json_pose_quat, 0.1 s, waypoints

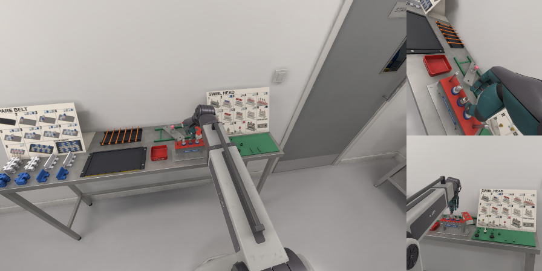R 708 83 166, 0 0 -100, 91 43 0, 27, tips 15 26 122, 21 69 123, 4 69 122, -12 70 120, -28 71 108. Base. Head -12 43. Camera 35 154 786, 72 -15 -68, -21 -98 0
{"arm": {"position": [0.708, 0.083, 0.166], "rotation": [0.000, 0.536, 0.844, 0.000], "gripper": 0.027, "thumb": [0.015, 0.026, 0.122], "index": [0.021, 0.069, 0.123], "middle": [0.004, 0.069, 0.122], "ring": [-0.012, 0.070, 0.120], "little": [-0.028, 0.071, 0.108]}, "base": [0.000, 0.000, 0.000], "head": [-0.210, 0.750]}

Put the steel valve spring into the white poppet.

{"arm": {"position": [0.712, 0.082, 0.141], "rotation": [0.001, 0.540, 0.842, 0.000], "little": [-0.028, 0.072, 0.108]}, "head": [-0.194, 0.750]}
